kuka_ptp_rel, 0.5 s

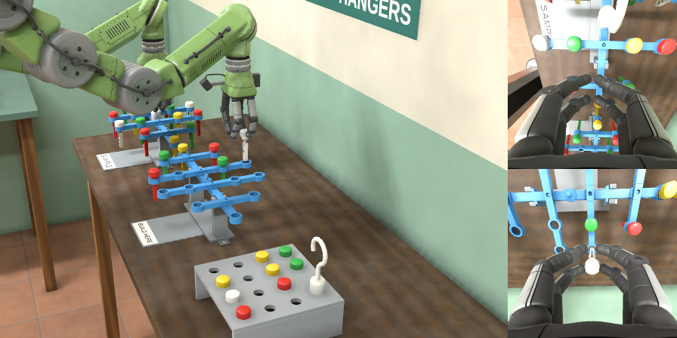R joints -23 42 4 66 122 146 55, 591 25 1025, 0 0 -100, -1 100 0, 10, tips 18 -14 145, 18 13 145, -18 18 146, -18 -19 146. L joints 19 -17 72 54 123 143 -74, 471 330 1010, -1 0 -100, 100 1 -1, 3, tips 18 9 147, 18 -9 147, -18 -10 147, -18 10 147. Torso joints 829. Base. Camera 76 -1335 1584, 34 84 -41, 93 -38 0

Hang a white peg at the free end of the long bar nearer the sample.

R: PTP_REL {A1 0.04, A2 0.47, A3 -4.73, A4 -1.86, A5 8.70, A6 -11.88, A7 8.66}
R: GRIP(0.4)
R: SET_thumb({thumb_x 0.0, thumb_y 3.2, thumb_z -1.3})
R: SET_index({index_x 0.0, index_y -3.9, index_z -1.9})
R: SET_middle({middle_x 0.0, middle_y -3.8, middle_z -2.4})
R: SET_ring({ring_x 0.0, ring_y 3.9, ring_z -2.0})
